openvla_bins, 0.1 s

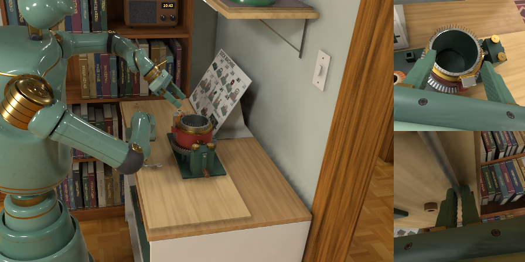R -232 50 1669, -20 37 91, -97 6 -24, 8. L -62 -113 1544, 71 67 22, -17 46 -87, 66. Base. Camera 882, 6 -88 -48

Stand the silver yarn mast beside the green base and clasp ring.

128 124 126 128 128 128 1 125 125 124 132 134 131 94 128 128 128
